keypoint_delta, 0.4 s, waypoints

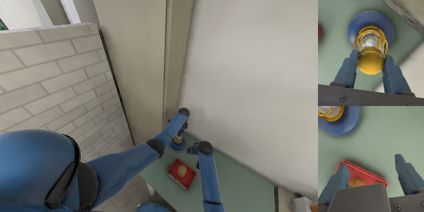R 245 762 351, 2 94 34, 100 0 -5, 80. L 166 757 511, 0 100 0, 22 0 98, 42. Base. Camera 927, 0 68 74, 100 0 0

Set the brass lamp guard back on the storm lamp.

R500500500 L500500500500501515500501486
